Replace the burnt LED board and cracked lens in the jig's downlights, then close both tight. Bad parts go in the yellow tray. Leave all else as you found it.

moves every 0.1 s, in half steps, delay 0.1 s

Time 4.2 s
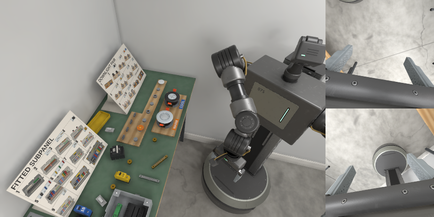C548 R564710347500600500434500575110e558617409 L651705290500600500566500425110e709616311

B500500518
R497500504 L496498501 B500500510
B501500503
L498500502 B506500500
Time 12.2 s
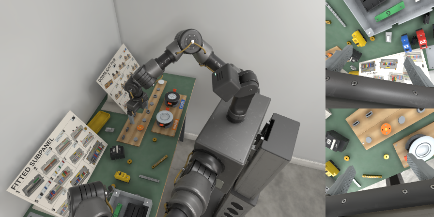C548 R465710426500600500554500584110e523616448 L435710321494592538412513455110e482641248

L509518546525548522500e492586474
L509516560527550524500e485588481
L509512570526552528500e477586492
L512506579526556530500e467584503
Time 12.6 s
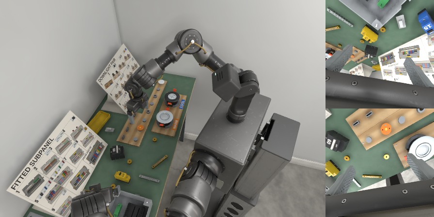C548 R465710426500600500554500584110e523616448 L437713332496582557401502490110e479659244

L515498585525558534500e461574514
L518492594525558536500e454564523
L519486596524558540500e450556533
Re500500500 L524480595522558542500e447546538
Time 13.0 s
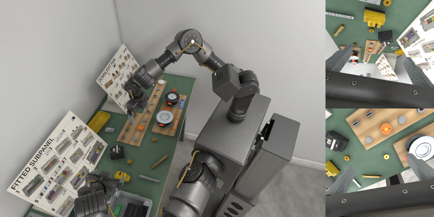C548 R465710426500600500554500584110e523616448 L440712350503571570407475529110e470673248

L526476591520556542500e445534542
L530470592518556543500e441520552
L533470584516554543500e445508552
L536468579515552545500e450498551
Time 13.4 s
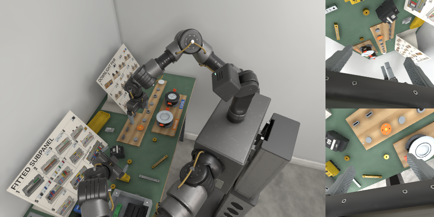C548 R465710426500600500554500584110e523616448 L446707368512564576437446555110e458678258

L536468570513548545500e454488550
L535470564512544542500e456484550
L534472556510542538500e460480546
L533476548509538536500e469478544
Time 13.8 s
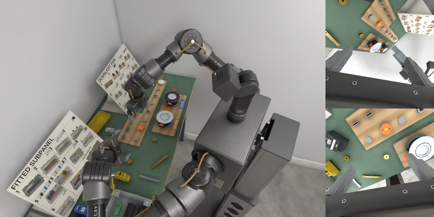C548 R465710426500600500554500584110e523616448 L453701381518562576476427565110e450675269

L530478541507534533500e473474540
L525482532506530529500e479476533
L522482528504526527500e483472534
L519486523503522523500e484476526
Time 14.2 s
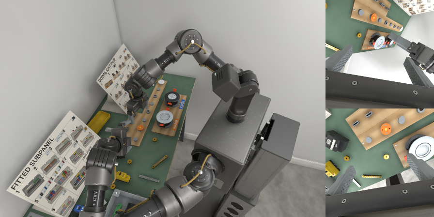C548 R465710426500600500554500584110e523617448 L458697389521563575507423563110e445669276

L516490517501516516500e489480519
L510494512502512510500e494488511
L507494507501506508500
hold
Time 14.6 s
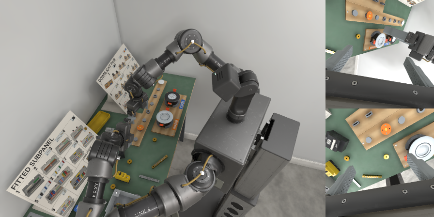C548 R465710426500600500554500584110e523616448 L460695391521564573520424561110e443666280

hold
hold
R508500513498528502500 L511502522505508509460
R516502527497556504500 L523506546507516519460
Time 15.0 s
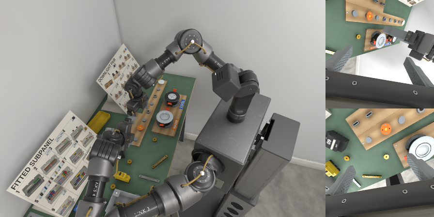C548 R465710426500600500559500581110e524616450 L461695392521564574523424560110e443666281

R522502540495570505500 L537510575511524532460
R522502542495570505500 L546514592512528538460
R522502538493570503500 L551516599514530543460
R521502534494572501500 L553516599515532545460e470494625
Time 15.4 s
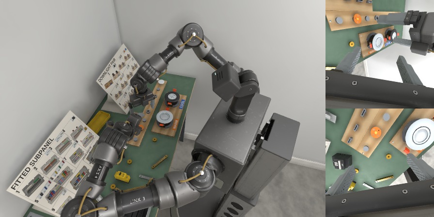C548 R469710434496600497590505543110e527617463 L470698410519563575552429547063e435666301

R521502534492572501500 L551516599517532545467e480496626
R521502536492572501500 L551518601517532545500
R522502538492570501500 L553520603515532545500
R522502538490570498500 L553524603515532545500
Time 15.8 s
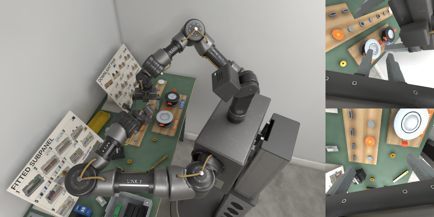C548 R474711441493600495600507493110e531620475 L480702430517561578580446525030e432666327

R521504536490570498500 L551526599515530545500
R521504534490572498500 L551528599515530545500
R515496519486570498500 L555530604516530543500e526528617
R510488504484576498500e519508531 L564538619516532543500e535536627
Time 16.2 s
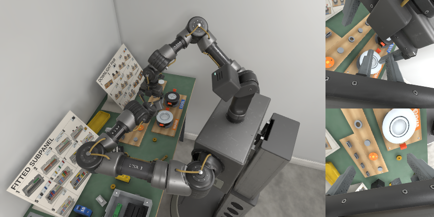C548 R480714453491599492588504452110e538625489 L488706445516558580596472502026e434670345

R500498500502502500500 L500498498500500500500
L499500494
hold
hold
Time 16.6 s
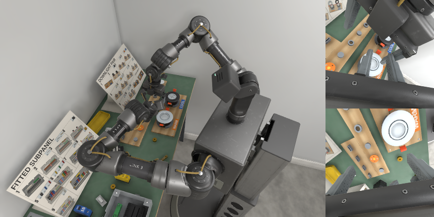C548 R481714453490599493588505454110e539625489 L487705444516558580596472501029e434670345

hold
R512498516
R527496535500502498500
R545496562
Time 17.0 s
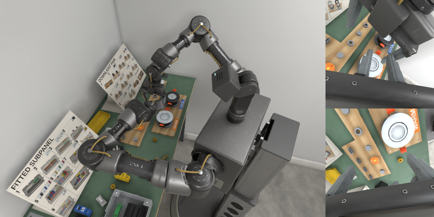C548 R483714456491599493588505452110e541625492 L488705445516558580596472501030e434670345

R555496575500504498500
R550498568499518496500
R538500553497534493500
R523500532496550489500
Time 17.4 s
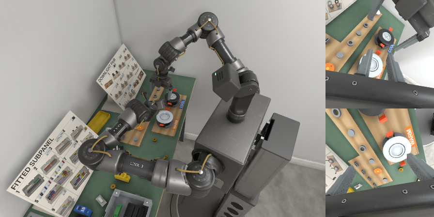C548 R493714470492599493581502442110e552625501 L488705446516558580596472501030e434670345

R515500521494562487500
R512500516494568487500e505506507
R515500521494568487500e505508509
R515500523494568485500e506508511
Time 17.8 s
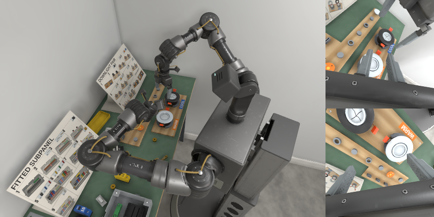C548 R496714474498600491547493412110e554627503 L487705445516558580596472502030e434670345

R515502521494568487500e508512513
R515504519494570487500
R513502520494568487500
R513502520494568485500
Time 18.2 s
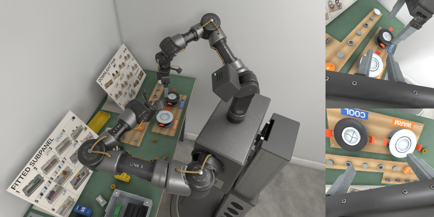C548 R499714478501599486500486401110e556630507 L488705445516558580596472502030e434670345

R515506521494568485500
R515506521494570487500
R513506520494570487500
R513508520494568487500
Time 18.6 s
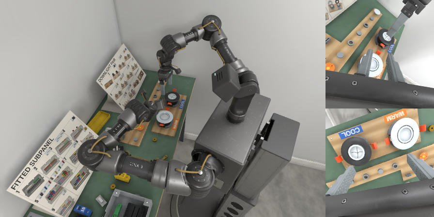C548 R502715482503598481452484414110e559634511 L488705445516558580596472502030e434670345

R513508520494568487500e521518519 L502500502
R513510520494568487500e523518520 L511502520501502504500
R511510518494568487500e523520520 L524504544504508511500
R513512520494568487500 L538508569507512517500
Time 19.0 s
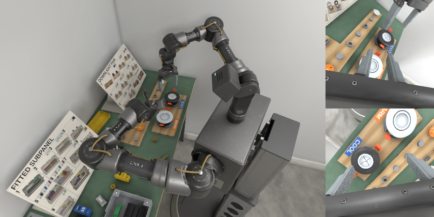C548 R504717486501597475416488447110e564639515 L490706449516558580597475499030e435670350

R513512522492570487500 L545514588509516522500
R513514522492570485500 L550524595508516524500
R511514522494568487500 L548534594508516526500
R511516522494566487500 L545542588509514522500
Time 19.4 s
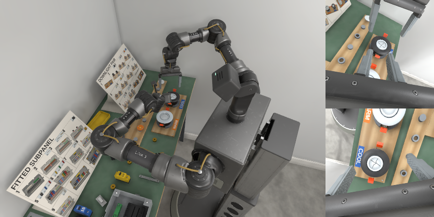C548 R506720491497596471400495493110e569644519 L499710468516556581599491487030e443675368

R512516524496558489500 L540544579507512517500
R518522529497538491500 L535540562504508511500
R519524531 L525530544
R515516523e516504504 L512516524
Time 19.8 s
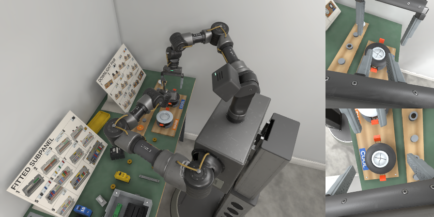C548 R510724497494595470402501522110e575649523 L506718481516555582598500481030e450682379

R507506509
L498500498
hold
hold
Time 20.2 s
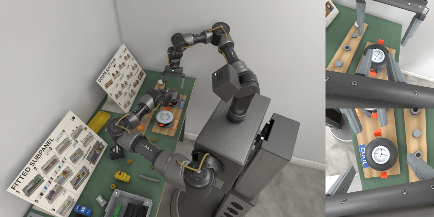C548 R510725498495595470402501521110e576649523 L506719482516554582598500481030e450683380

hold
R499524496500500502500
R498548490 L500502500
R498566486500498502500 L502518510
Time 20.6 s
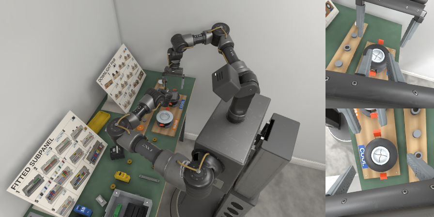C548 R510730497494595470402501521110e575652523 L507719482516554582598500481030e450683380

R498570486 L507538521
R500562490 L510550528e518532517
R499550494 L512552530
R499538496 L512552530
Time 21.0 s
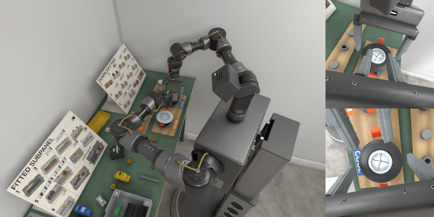C548 R510742495494595469402500520110e573659524 L508728487516555582598500481030e454689383

R500532498 L512550528500502502500
R500520500 L508542528
L506536525
L505528523
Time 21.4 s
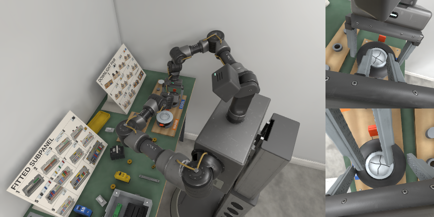C548 R510747495494595469402500520110e573662525 L510737493516555582598500480030e458695387

L505526521
L504524515
R500500500500500500460 L501522506
R500500500500500500460 L500520502
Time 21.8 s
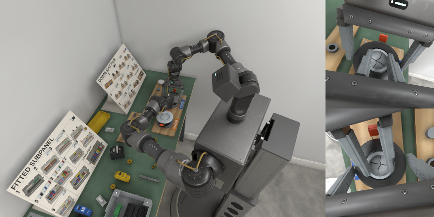C548 R510747495493595469402500520104e573662525 L511742496516555582598500480030e461698389

R500498500500500500460 L500520498
R500494500500500500490 L500522498
R500490500500500500490
R498484500500500500490e500486498
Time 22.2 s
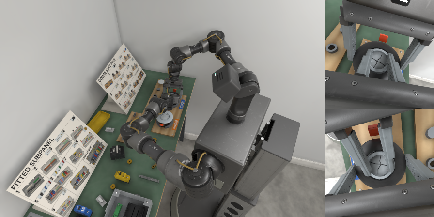C548 R510746494493595470402500520101e573661525 L511742496516553583598500480030e461699388

R498488502e500486498
hold
R500498502
hold
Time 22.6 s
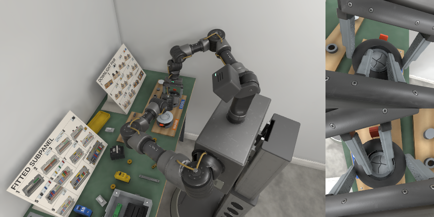C548 R510744494493595470402500520101e573660524 L511742496516553583598500481030e461700388

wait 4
L500512500
L500500498
L497488491
L495474479498500500500
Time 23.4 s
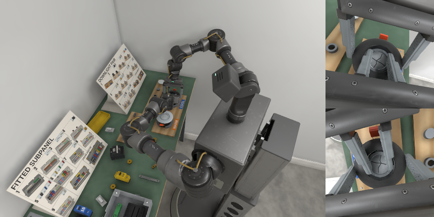C548 R510744495494595470402500520101e573660524 L511741496516554582598500480030e460698388

L490456458
L487446437
L483442425
R500498500500502500500 L480442418
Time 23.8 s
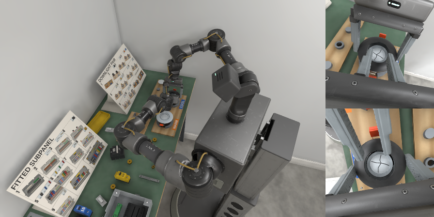C548 R510744495493595470402500520101e573660524 L508732485516554582598500481030e453692381

R499482504500514500500 L467456410
R502464510500528500500 L455470402
R510458530500542500500 L445484396
R518464553500552500500 L441488396e450484393
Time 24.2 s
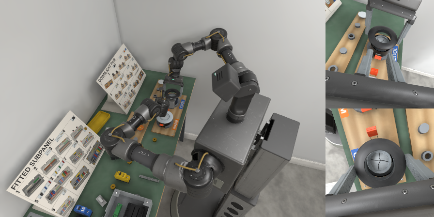C548 R510739498488595471407500537101e579658525 L500725466516554582598500481030e442687365

R528480579500556500500 L441492398
R534492594500558502500 L441492398
R535498599500558500500 L443492398
R536500597500558500500e560508503 L441494398
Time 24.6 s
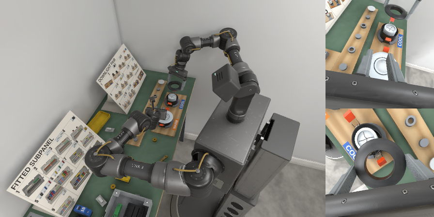C548 R517736515477595478429500571101e593660527 L488723445516554582598500481030e434686341

R536504597500558500500 L439494395
R536512595500556500500 L439492395
R530534578500546500500 L441492396e508488358
R520556556500534500500 L441492398e518484357
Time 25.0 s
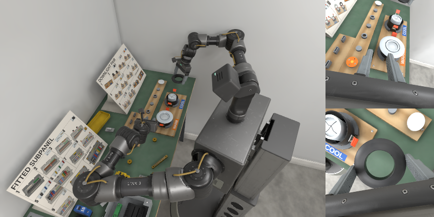C548 R524739534471595487461500592101e603664528 L476721424516554582598500481030e433684313

R510578528502518500500 L441492400
R503586509 L444492404
R500572500 L455496422
R498552498500500500500 L468496446
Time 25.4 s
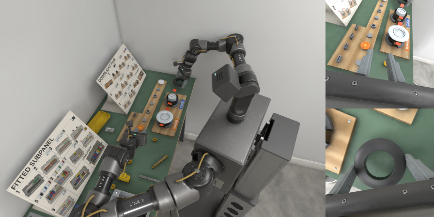C548 R525755537470595490468500595101e602671528 L465720405516554582598500480030e439682288

R500536498e492508501 L482498473
R500526500 L495498491
R500514500
hold
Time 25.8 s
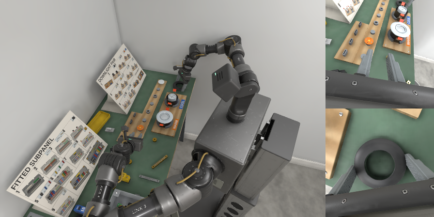C548 R525760537470595490468500595101e601672529 L463719402516554582598500480030e441682283

hold
R500502500500500500510
hold
hold
hold
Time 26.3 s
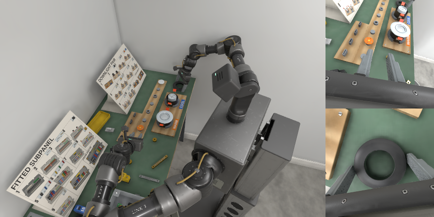C548 R525760537470595490468500595110e601672529 L463719402516554582598500480030e441682283

R500492500500498500500
R500478500500496500500
R500454500500490500500
R500430498500484500500
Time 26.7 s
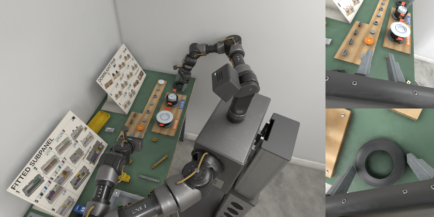C548 R525756537470595489465500594110e602670529 L463719402516554582598500480030e441682283

R501412496500480500500
R501404496500478500500
R498404488500474500500e491454495 L509502509
R492408472500470500500e485452494 L524504526
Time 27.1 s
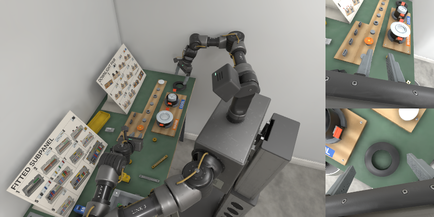C548 R525737536472595485451499587110e602662528 L463720403516554582598500480030e441682284

R484432447500468498500e477460494 L545506548
R474464419500468498500e472474496 L563508566
R465490399500470500500e466484497 L575508578
R464500393498472500500 L578510581
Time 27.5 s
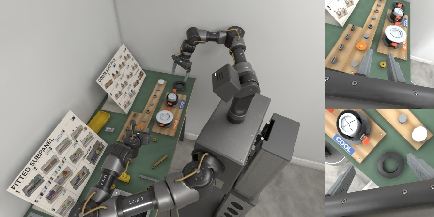C548 R520728522476595480434499575110e597656527 L475721415517555582598500480030e435684302

R465498389498470500500 L578508583e480502643
R466500392498470500500 L575508578
R464500391500472500500 L567506567
R465500389500472500500 L553506553
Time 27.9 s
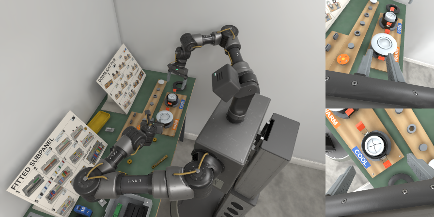C548 R513728499481595476420500560110e586655526 L490723431517554582598500480030e432685330

R464498391498472500500e427484485 L532504531
R465498389498472500500 L514500512
R464500391500472500500 L504498501
R465500389500472502500
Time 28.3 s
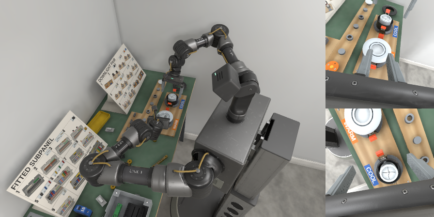C548 R506728477487595472410500543110e570652522 L494723435516554582598500480030e433685338

R466498395498472502500
R467500398498472500500e415486460
R471500411500476500500
R479498430500482500500
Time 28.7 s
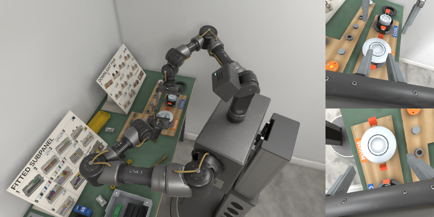C548 R499728457492595470403500525110e553649514 L494723435516555582598500480030e433685338

R487498455500488500500
R495500481
hold
hold
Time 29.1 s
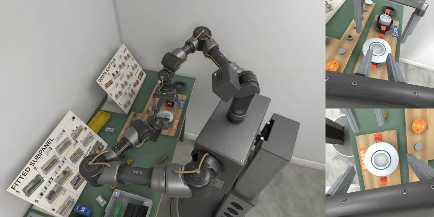C548 R497728451494595470402500520110e548649511 L494723435516554582598500480030e433685338

hold
hold
R500520500
R500542500 L502502502
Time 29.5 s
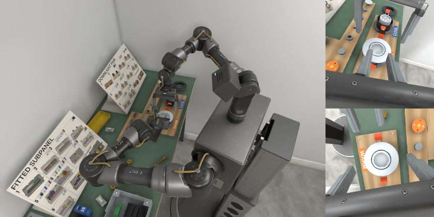C548 R497729451493595470402500520110e548650512 L494723435516554582598500480030e433685338

R500560500 L503516517
R500560500 L505530531
R500552500 L506538541
R500540500 L509540544
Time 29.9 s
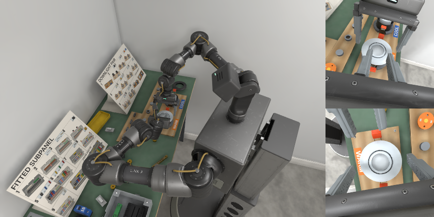C548 R497741451494595470402500520110e546658512 L495728440517555582598500480030e435691342

R500534500 L509540544
R500530500 L510538540e517538531
R500518500 L507534533
L506530527
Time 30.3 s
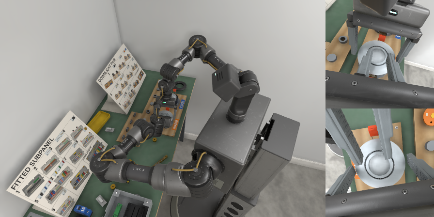C548 R497747452494595470402500520110e545662512 L497736448516555582598500480030e438699348

L504526525
L505524521
L504522515
R500500500498500500460 L503522507
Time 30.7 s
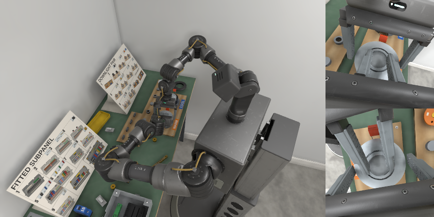C548 R497747451494595470402500520110e545662512 L498741453517555582598500480030e440704350

R500500500498500500460 L500520502
R500500498500500500460 L498520498
R500496500500500500490 L500522498
R500490500500500500490
